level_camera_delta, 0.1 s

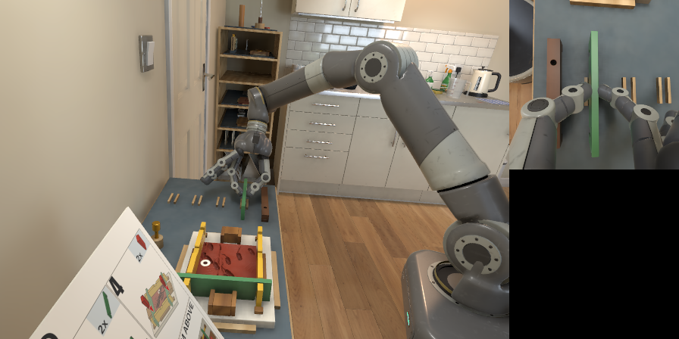R 8 429 829, -11 85 -51, -99 -9 7, 3, tips 0 -14 175, 30 119 161, 0 13 178, -30 119 162. Base. Camera 488, 3 40 92, 100 -8 0

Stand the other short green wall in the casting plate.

R500477496501502500497t500519491i500492506m500470484r500492506 B500500500
